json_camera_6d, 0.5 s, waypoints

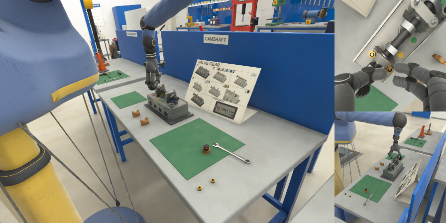R -75 -157 1127, 10 87 48, -34 48 -81, 11, tips 0 -18 159, 15 16 160, -15 16 160. Camera 539, -10 -88 -47
{"arm": {"position": [-0.075, -0.157, 1.127], "rotation": [0.935, 0.080, -0.345, -0.340, 0.479, -0.809], "gripper": 0.011, "thumb": [0.000, -0.018, 0.159], "index": [0.015, 0.016, 0.160], "middle": [-0.015, 0.016, 0.160]}}

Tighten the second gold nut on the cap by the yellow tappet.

{"arm": {"position": [-0.073, -0.155, 1.121], "rotation": [0.807, -0.355, 0.473, 0.582, 0.337, -0.740], "gripper": 0.011, "thumb": [0.000, -0.017, 0.158], "index": [0.015, 0.017, 0.160], "middle": [-0.015, 0.016, 0.159]}}
